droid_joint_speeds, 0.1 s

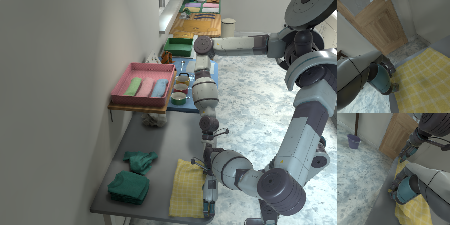R joints 99 15 -135 108 23 -16 55, 423 136 759, 1 3 -100, 3 100 3, 1, tips 22 49 151, 29 71 153, 6 71 153. L joints 59 63 -89 119 38 -101 160, 421 389 761, 1 -1 -100, 8 -100 1, 36, tips 22 -33 153, 30 -95 155, 6 -84 154. Torso joints 536. Base. Camera 456 1285 1892, 13 -82 -56, -99 -15 -1

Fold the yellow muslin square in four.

[0.00, 0.00, 0.00, 0.00, 0.00, 0.00, 0.00, 1.00, 0.000, 0.000, 0.000, 0.000, 0.000, 0.000, 0.000, 0.000, 0.000, 0.00, -0.02, 0.01, 0.01, 0.00, -0.02, 0.01, 0.78, 0.005, -0.044, -0.010, 0.000, 0.032, -0.003, 0.000, 0.012, -0.005, 0.000, 0.000, 0.000, 0.00]
